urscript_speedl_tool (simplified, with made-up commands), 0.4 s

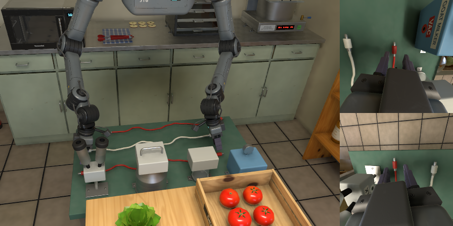R -328 885 906, -17 97 -19, -36 12 93, 40. L 265 894 1034, 28 96 -9, 10 -12 -99, 40. Base. Camera 966, 3 57 82, 100 -5 0

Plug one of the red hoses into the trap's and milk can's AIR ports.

right: speedl(in_tool([-0.013, -0.035, 0.039, -0.29, 0.07, 0.15]), a=5)
right: rq_move(147)
left: speedl(in_tool([0.009, 0.003, 0.020, 0.33, -0.01, -0.26]), a=5)
left: rq_move(147)
set_base([0.000, 0.000, 0.000])
